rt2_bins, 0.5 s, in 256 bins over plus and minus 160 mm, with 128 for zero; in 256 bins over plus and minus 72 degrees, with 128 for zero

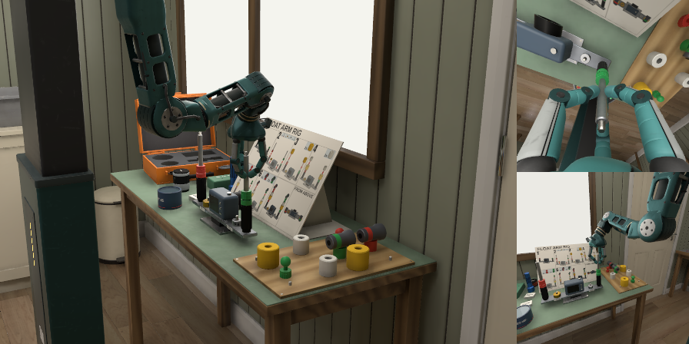R 387 112 189, -1 0 -100, -11 -99 1, 8, tips 0 -14 150, 10 6 151, -10 6 150. Base. Camera -346 -1297 635, 46 85 -27, 88 -48 0

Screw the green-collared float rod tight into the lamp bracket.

0 128 128 128 128 128 44 255 128 127 129 129 129 129 126 129 129 128 128 128
